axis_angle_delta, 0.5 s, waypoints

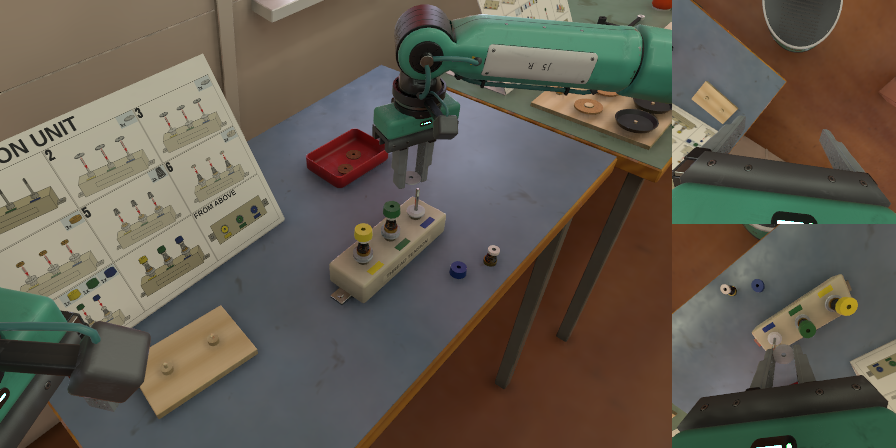R 384 -595 137, 1 0 -100, 78 62 1, 27. L 536 -40 307, 0 0 -100, 0 100 0, 110. Base. Camera 326 34 636, 20 -70 -69, -97 -24 -3

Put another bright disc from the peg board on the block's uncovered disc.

right position: -1.3 -1.6 -1.8; rotation: -0.34 0.60 0.73 0.7; gripper: 1.9
left position: 0.1 0.0 0.0; rotation: 0.62 -0.78 0.08 0.1
base: 0.0 0.0 0.0
